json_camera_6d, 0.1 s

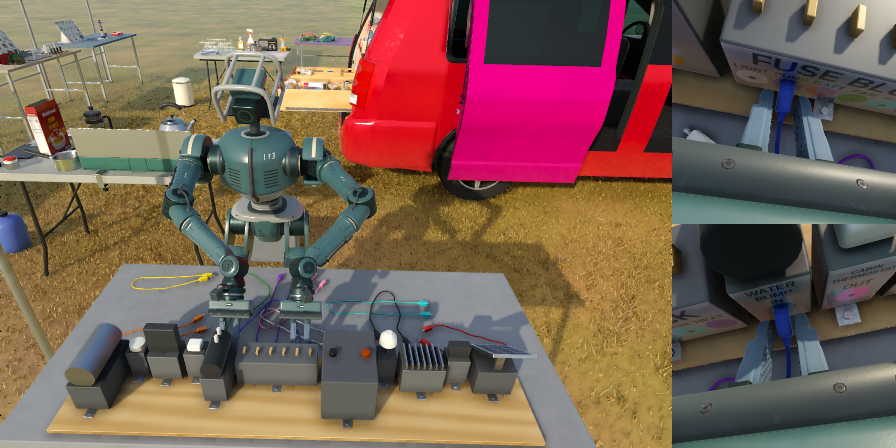R -286 322 1078, -3 98 -18, -100 -3 1, 21. L -97 326 1079, -3 98 -17, -100 -3 0, 21. Base. Camera 894, 2 -85 -52
{"right": {"position": [-0.286, 0.322, 1.078], "rotation": [-0.007, -0.181, -0.984, -0.999, -0.031, 0.012], "gripper": 0.021}, "left": {"position": [-0.097, 0.326, 1.079], "rotation": [0.001, -0.175, -0.985, -1.000, -0.029, 0.004], "gripper": 0.021}, "base": [0.000, 0.000, 0.000]}

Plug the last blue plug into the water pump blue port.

{"right": {"position": [-0.286, 0.318, 1.078], "rotation": [-0.007, -0.180, -0.984, -0.999, -0.032, 0.012], "gripper": 0.022}, "left": {"position": [-0.096, 0.323, 1.079], "rotation": [0.001, -0.175, -0.985, -1.000, -0.029, 0.004], "gripper": 0.027}, "base": [0.000, 0.000, 0.000]}
